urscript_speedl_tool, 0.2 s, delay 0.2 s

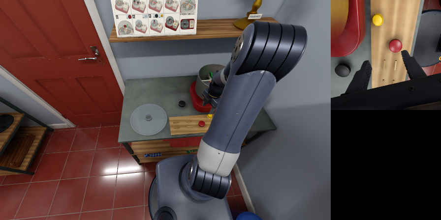R 254 618 443, 0 100 -1, 43 -1 -91, 58. Base. Camera 773, 0 82 57, 100 0 0

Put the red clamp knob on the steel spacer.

speedl(in_tool([-0.033, 0.048, 0.150, 0.00, 0.00, 0.00]), a=5)
rq_move(120)
set_base([0.000, 0.000, 0.00])
